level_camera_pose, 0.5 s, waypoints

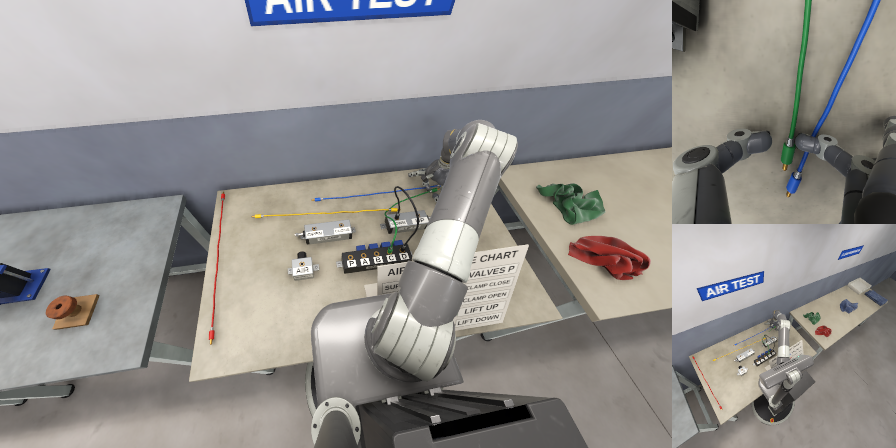R 427 844 711, 0 100 0, -40 0 92, 28, tips 0 -27 158, 30 124 157, 0 24 160, -30 125 157. Base. Camera 849, 0 84 54, 100 0 0
R607711428500600500460500592028t500500500i500500500m500500500r500500500 B500500500

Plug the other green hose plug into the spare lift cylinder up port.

R607712428500600500460500592022t500505501m500496500r500501500
